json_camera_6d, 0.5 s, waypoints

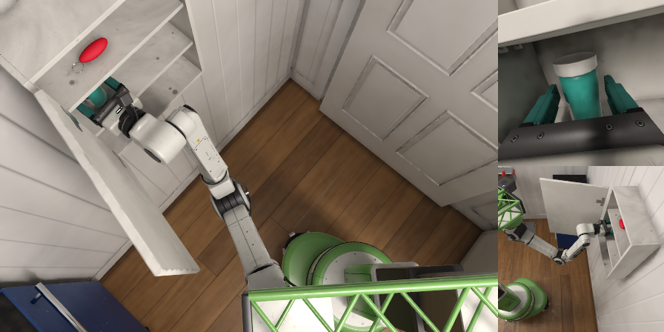R -368 -177 912, -80 -58 14, 59 -78 20, 74. Camera 2309, 0 -25 -97
{"arm": {"position": [-0.368, -0.177, 0.912], "rotation": [0.005, -0.249, -0.968, 0.595, -0.778, 0.203], "gripper": 0.074}}

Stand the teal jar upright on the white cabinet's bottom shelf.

{"arm": {"position": [-0.367, -0.177, 0.912], "rotation": [0.006, -0.249, -0.968, 0.602, -0.772, 0.202], "gripper": 0.044}}
